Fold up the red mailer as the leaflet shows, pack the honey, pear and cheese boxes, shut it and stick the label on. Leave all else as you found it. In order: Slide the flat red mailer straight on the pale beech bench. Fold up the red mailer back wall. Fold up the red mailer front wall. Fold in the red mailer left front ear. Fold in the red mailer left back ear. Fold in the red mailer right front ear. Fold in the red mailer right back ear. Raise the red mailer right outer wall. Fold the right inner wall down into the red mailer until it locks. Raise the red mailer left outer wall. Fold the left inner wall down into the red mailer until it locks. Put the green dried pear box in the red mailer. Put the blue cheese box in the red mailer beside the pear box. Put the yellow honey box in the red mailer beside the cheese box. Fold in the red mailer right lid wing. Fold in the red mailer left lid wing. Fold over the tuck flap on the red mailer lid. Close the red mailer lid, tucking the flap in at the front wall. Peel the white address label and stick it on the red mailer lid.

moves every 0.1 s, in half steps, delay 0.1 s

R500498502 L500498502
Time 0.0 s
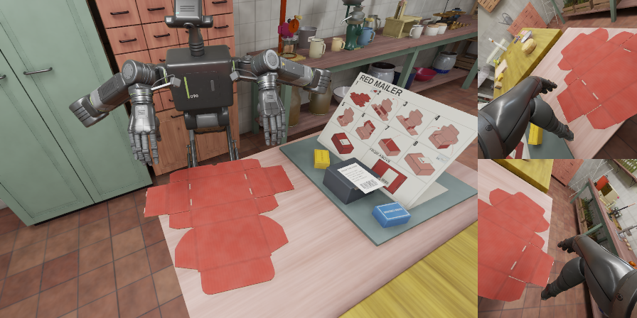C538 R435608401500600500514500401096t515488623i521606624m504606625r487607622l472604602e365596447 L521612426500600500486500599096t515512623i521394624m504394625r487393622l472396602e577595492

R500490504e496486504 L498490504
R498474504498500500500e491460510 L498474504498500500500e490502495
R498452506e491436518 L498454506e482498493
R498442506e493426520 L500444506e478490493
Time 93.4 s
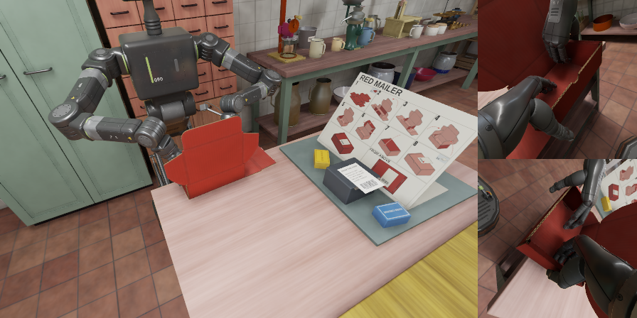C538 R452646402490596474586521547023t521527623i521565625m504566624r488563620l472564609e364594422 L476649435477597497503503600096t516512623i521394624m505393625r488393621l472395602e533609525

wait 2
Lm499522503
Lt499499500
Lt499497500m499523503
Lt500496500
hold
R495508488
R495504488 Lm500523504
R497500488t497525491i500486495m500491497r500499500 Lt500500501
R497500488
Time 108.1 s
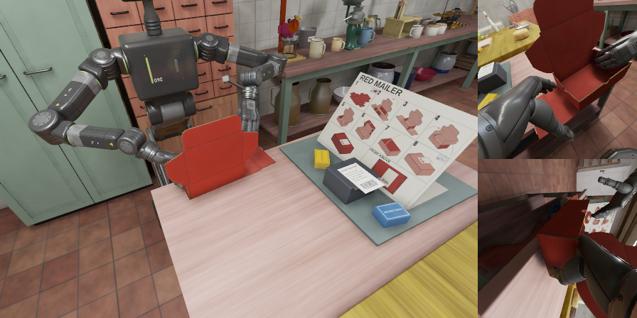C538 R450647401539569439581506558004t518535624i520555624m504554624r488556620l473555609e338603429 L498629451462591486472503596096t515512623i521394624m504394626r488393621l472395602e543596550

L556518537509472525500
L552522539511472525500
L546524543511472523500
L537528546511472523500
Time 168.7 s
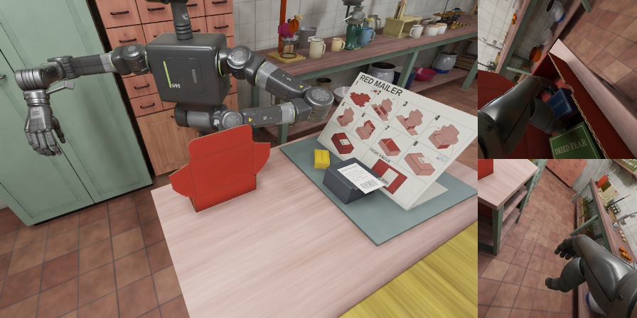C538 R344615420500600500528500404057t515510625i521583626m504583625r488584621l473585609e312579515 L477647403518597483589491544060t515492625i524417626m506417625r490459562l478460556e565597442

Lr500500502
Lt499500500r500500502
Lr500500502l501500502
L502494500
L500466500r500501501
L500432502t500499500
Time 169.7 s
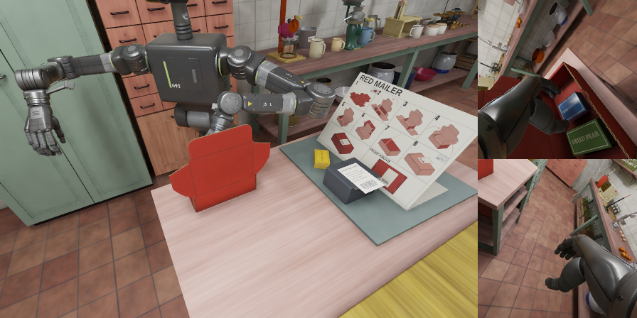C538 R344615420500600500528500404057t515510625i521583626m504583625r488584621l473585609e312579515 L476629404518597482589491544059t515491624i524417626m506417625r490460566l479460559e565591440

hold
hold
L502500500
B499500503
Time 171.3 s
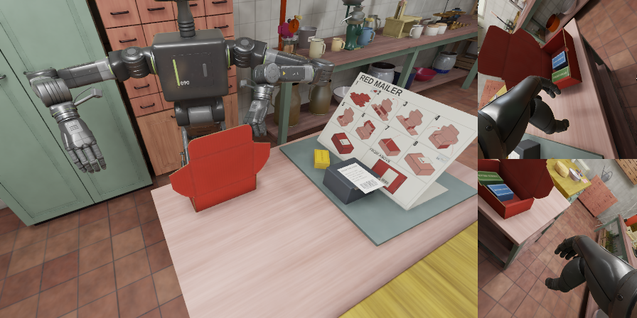C538 R391615396500600500565500424057t515510625i521583626m504583625r488584621l473585609e321579469 L517625438524597492563491578058t515490624i524417626m506417625r490460566l479460559e583590506

B493499539
B495499525
B498500510
hold
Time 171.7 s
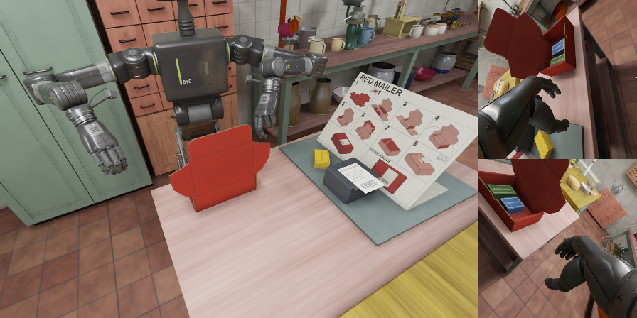C538 R405615394500600500574500433057t515510625i521583626m504583625r488584621l473585609e327579457 L525625450525597495553491585058t515490624i524417626m506417625r490460566l479460559e582590525

hold
hold
hold
hold
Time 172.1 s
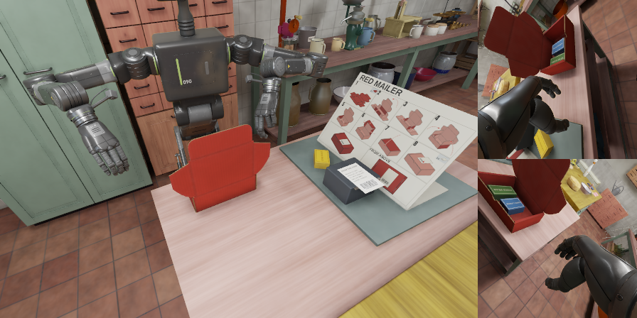C538 R406615393500600500574500433057t515510625i521583626m504583625r488584621l473585609e328579457 L525625450525597495553491585058t515490624i524417626m506417625r490460566l479460559e582590525

L547500483500490508500t500505500i500494499m500494500
L594502463501480514500t500511500i500489499m500488500
L625504453501472518500t500516500i499487500m500484500
L625504453499472518500t500513500i499490501m500487500
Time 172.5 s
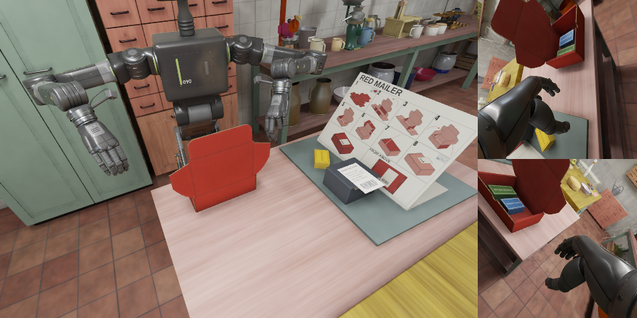C538 R406615393500600500574500433057t515510625i521583626m504583625r488584621l473585609e328579457 L537625445519598497545493589074t515497624i524409625m506409626r490460566l479460559e583589530

L623504455499472518500
L621504455499474518500i500496500
L621504455499474518500
L611504456499474516500
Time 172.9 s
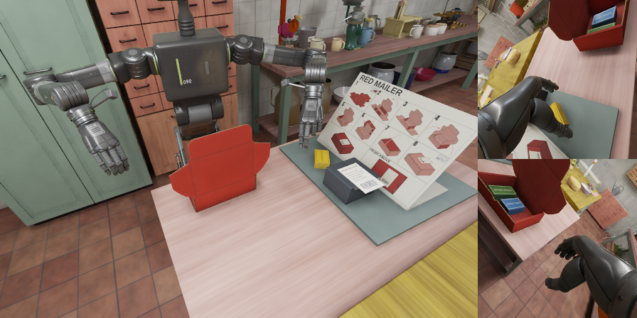C538 R406615393500600500574500433057t515510625i521583626m504583625r488584621l473585609e328579457 L561626436506600500528498596094t514508624i523399626m506399625r490460566l479460559e584588534

L572500472499482510500
L529498490
hold
hold
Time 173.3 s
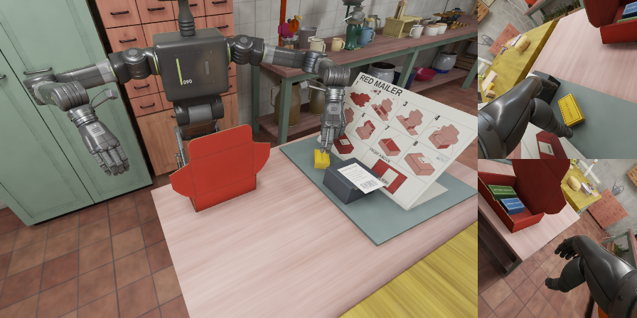C538 R406615393500600500574500433057t515510625i521583626m504583625r488584621l473585609e328579457 L574627431499600500518500598094t514508624i523398626m506399625r490460566l479460559e583589531

hold
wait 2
L498500502
hold
hold
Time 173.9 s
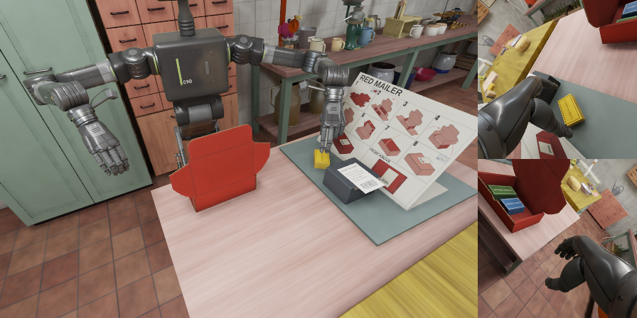C538 R406615393500600500574500433057t515510625i521583626m504583625r488584621l473585609e328579457 L573627431500600500518500598094t514508624i523398626m506399625r490460566l479460559e583589531

hold
L502532496500502500500
L505562490
L504574492500502500500
L502558496500502500500
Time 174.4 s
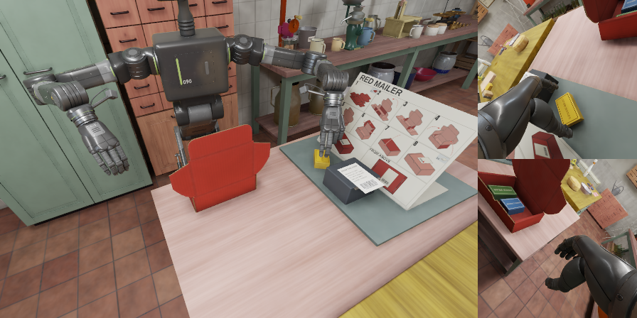C538 R406615393500600500574500433057t515510625i521583626m504583625r488584621l473585609e328579457 L573633430500600500519500598094t514508624i523398626m506399625r490460566l479460559e583591531

L500544500e498506500
L500534500
L500518502
hold
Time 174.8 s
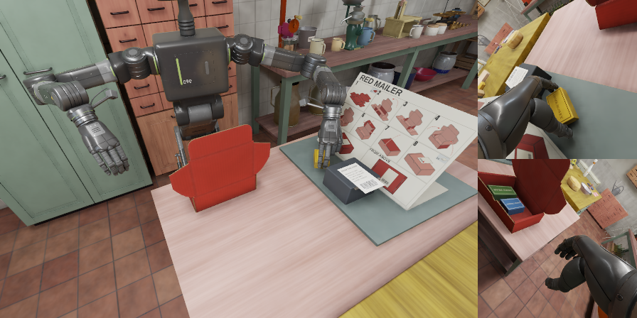C538 R406615393500600500574500433057t515510625i521583626m504583625r488584621l473585609e328579457 L574643430500600500520500598094t514508624i523398626m506399625r490460566l479460559e582593530

hold
hold
Lt501494501i500502500m500505500
hold
Lt500495500i500502500
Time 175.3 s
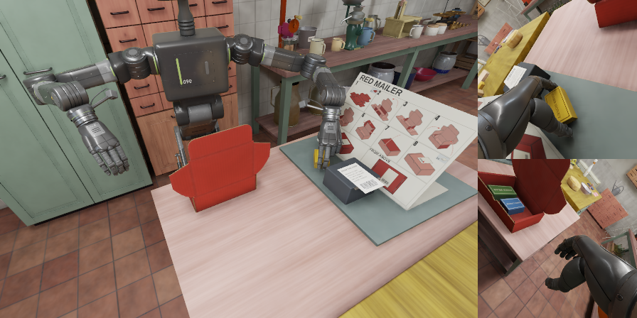C538 R406615393500600500574500433057t515510625i521583626m504583625r488584621l473585609e328579457 L574644430500600500520500598089t515505625i523400626m506401625r490460566l479460559e582593530

Lt500497500i500503500m500505500
Lt500497500i500503500m500505500
Lt500496500i500503500m500505500
Li500503500m500499500
Lt500502500
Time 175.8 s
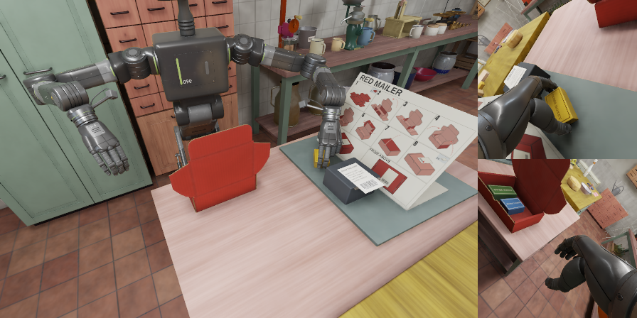C538 R406615393500600500574500433057t515510625i521583626m504583625r488584621l473585609e328579457 L574644430500600500520500598078t515499625i523404626m506407625r490460566l479460559e582593530

L500498500i501503500
hold
Lt500501500i500502500
Lt500501500i500502500
Lt500501500i500502500
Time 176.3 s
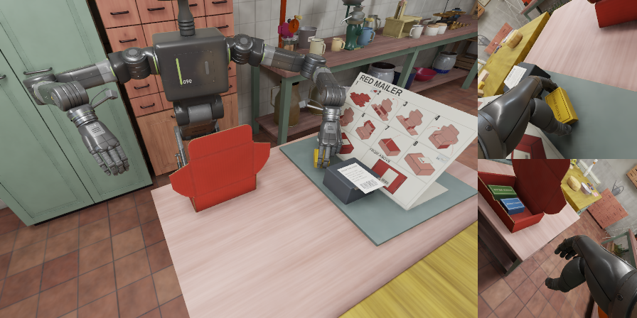C538 R406615393500600500574500433057t515510625i521583626m504583625r488584621l473585609e328579457 L574644430500600500520500598080t515502625i524408626m506405625r490460566l479460559e582594530

Lt500501500i500502500
Lt500501500i500503500
hold
Lt500501500i500503500
Lt500498501i500499500m500501500
Lt500493501i500501500m500504500r500500498l500500499
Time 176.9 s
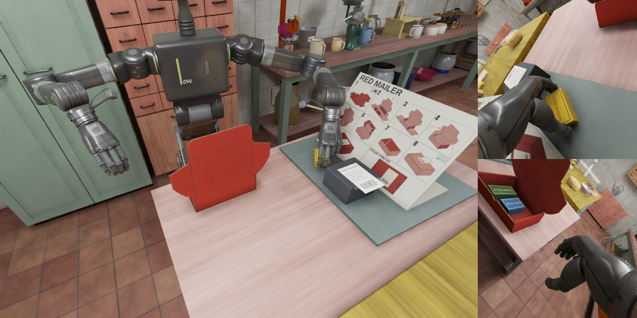C538 R406615393500600500574500433057t515510625i521583626m504583625r488584621l473585609e328579457 L574644430500600500520500598081t515504625i524411626m506405625r490460566l479460559e582594530

Lt501488501i499503500m500506500r500500497l500500497
Li499505500
Lt500491500i499507500m500504499r500500497
Li500508500m500505499r500500497l501499498
Lt500491501i500508500m500505500l501499498
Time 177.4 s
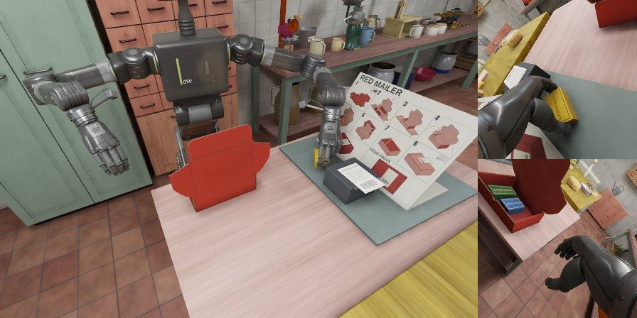C538 R406615393500600500574500433057t515510625i521583626m504583625r488584621l473585609e328579457 L574644430500600500520500598075t515499625i524410626m506409625r490460562l478460556e582594530

Lt500489500i500508500r500500497l501499498
Ll500500498
Lr500499497l500500498
hold
L500496502t501489501r500499498l500499498
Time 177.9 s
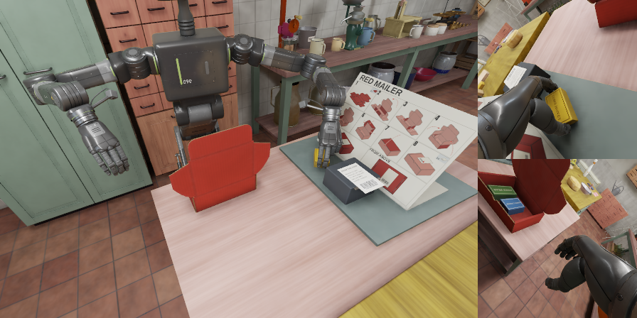C538 R406615393500600500574500433057t515510625i521583626m504583625r488584621l473585609e328579457 L574644430500600500520500598074t514500624i524411625m506410625r490460558l478459553e582594530

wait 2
Lr500499499
hold
L500494500
L500484500r500499499
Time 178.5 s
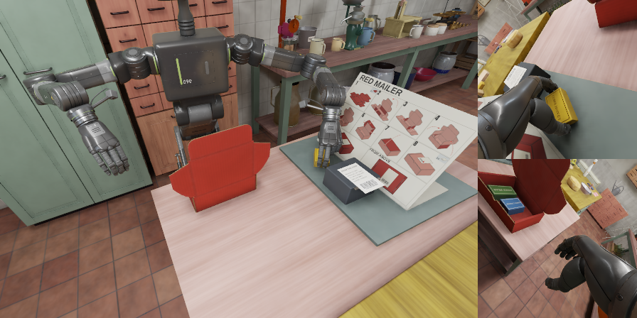C538 R406615393500600500574500433057t515510625i521583626m504583625r488584621l473585609e328579457 L574644430500600500520500598074t514500625i524411625m506410625r490458557l478458551e582593530

L500468500
L498444502
L496424502498498500500
L490420501496492500500
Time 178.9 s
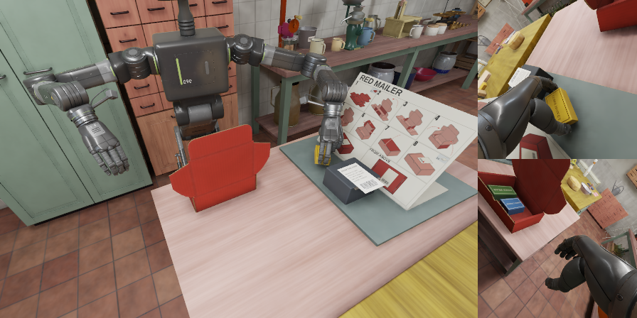C538 R406615393500600500574500433057t515510625i521583626m504583625r488584621l473585609e328579457 L574639430500600500520500598074t514500625i524411625m506410625r490457556l478458551e582592530

L474432500496484498500
L434458498494472498500
L392478494490466495500
L362490490488462495500
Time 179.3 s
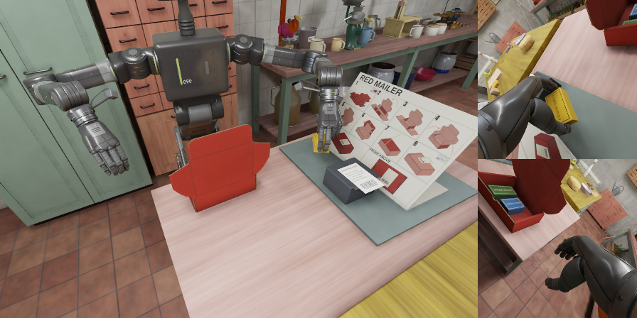C538 R406615393500600500574500433057t515510625i521583626m504583625r488584621l473585609e328579457 L568626429501600497509502600074t514500625i524411625m506410625r490457556l478458551e583589531

L355490486490464497500
L365482484496476502500e475528406
L379474483504490504500e470516398
L385470481510500507500e462508394
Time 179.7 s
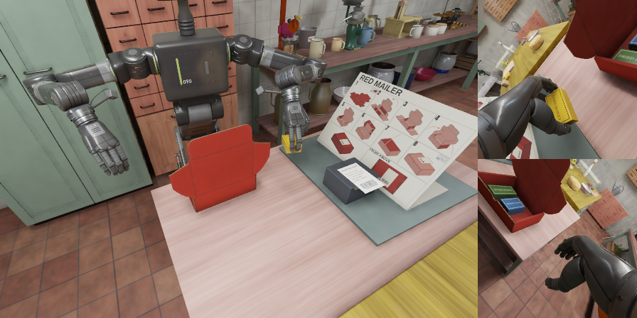C538 R406615393500600500574500433057t515510625i521583626m504583625r488584621l473585609e328579457 L540624427505600492487508599074t515500625i524411625m506410625r490457556l478458551e580594518

L385472481512502507500e454506391
L387480481510498505500e446504393
L389488482506492504500
L389496474504486502500
